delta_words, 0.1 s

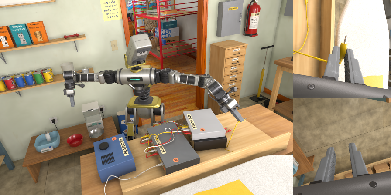R -583 629 1195, -8 99 -15, 27 -12 -96, 24. L 425 621 848, 57 76 -30, 11 -44 -89, 11. Base. Camera 897, -5 47 88, 99 10 0

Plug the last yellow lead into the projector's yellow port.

R left 1 away 1 L up 16 near 2 tipnear 6 tipright 3 close 10 B500500500
